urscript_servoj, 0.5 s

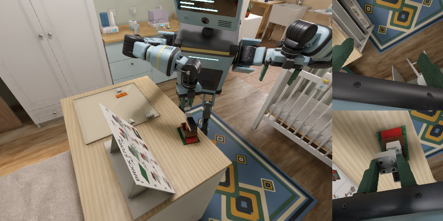R joints 134 19 -101 103 108 -82 51, 440 -37 1030, 0 0 -100, -49 87 0, 31. L joints 149 70 -86 120 -59 115 -123, 338 340 1185, 0 0 -100, 0 100 0, 110. Torso joints 431. Base. Camera 1100 17 1583, -72 -18 -67, -25 97 2
servoj([2.3422, 0.3349, -1.7616, 1.7959, 1.8817, -1.4368, 0.8986]) # right
rq_move(184) # right
servoj([2.6089, 1.2236, -1.4999, 2.0926, -1.0231, 2.0074, -2.1396]) # left
rq_move(0) # left
set_torso([0.431])
set_base([0.000, 0.000, 0.0000])

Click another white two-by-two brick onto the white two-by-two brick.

servoj([2.3208, 0.2755, -1.7737, 1.7430, 1.8627, -1.4099, 0.9077]) # right
rq_move(255) # right
servoj([2.6112, 1.2234, -1.4982, 2.0913, -1.0212, 2.0088, -2.1394]) # left
